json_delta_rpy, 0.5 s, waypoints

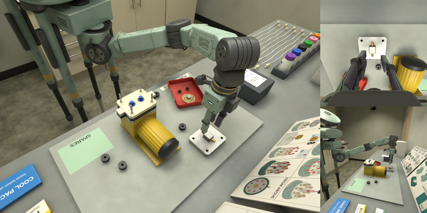R 803 -86 108, -1 0 -100, -25 -97 1, 39. Base. Camera 879 -473 574, -38 56 -74, 81 58 2

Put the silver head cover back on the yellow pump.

{"arm": {"position": {"x": 7.9, "y": 3.2, "z": -51.6}, "rotation": {"roll": 0.2, "pitch": -0.6, "yaw": 0.5}}, "base": {"forward": -0.1, "left": 0.1, "turn_left": 0.0}}
